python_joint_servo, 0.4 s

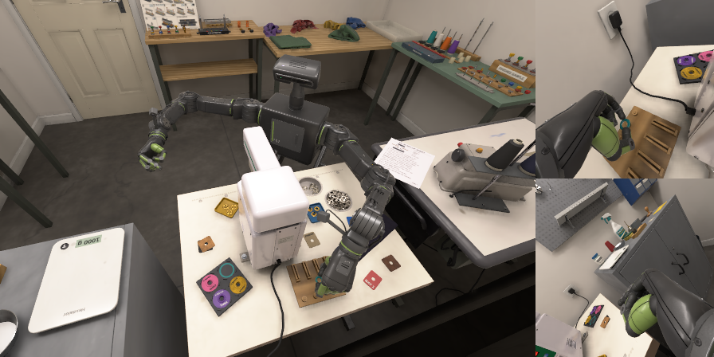R joints 96 74 -85 96 122 -21 55, 585 -285 906, 34 92 -18, 94 -35 0, 0, tips 21 44 80, 17 48 125, 6 44 74, -10 40 66, -22 39 60. L joints 99 42 -75 52 84 -72 20, 669 344 823, 2 -24 -97, -99 -10 0, 7, tips 17 -30 106, 18 -61 108, 6 -43 70, -10 -41 63, -21 -39 57. Torso joints 103. Base. Camera 970 300 1515, -62 -27 -73, -44 90 4
right.servo_j([1.674, 1.299, -1.483, 1.675, 2.134, -0.374, 0.952])
right.gripper.move(0.000)
right.move_thumb(0.021, 0.044, 0.080)
right.move_index(0.017, 0.048, 0.125)
right.move_middle(0.006, 0.044, 0.074)
right.move_ring(-0.010, 0.040, 0.066)
right.move_little(-0.022, 0.039, 0.060)
left.servo_j([1.736, 0.737, -1.308, 0.904, 1.464, -1.259, 0.341])
left.gripper.move(0.007)
left.move_thumb(0.017, -0.030, 0.106)
left.move_index(0.018, -0.061, 0.108)
left.move_middle(0.006, -0.043, 0.070)
left.move_ring(-0.010, -0.041, 0.063)
left.move_little(-0.021, -0.039, 0.057)
torso.move(0.103)
base.move(0.000, 0.000, 0.000)

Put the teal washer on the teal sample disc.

right.servo_j([1.672, 1.298, -1.482, 1.674, 2.135, -0.373, 0.950])
right.move_middle(0.006, 0.043, 0.075)
left.servo_j([1.833, 0.826, -1.265, 1.039, 1.626, -1.425, 0.449])
left.gripper.move(0.006)
left.move_thumb(0.017, -0.030, 0.105)
left.move_index(0.018, -0.060, 0.107)
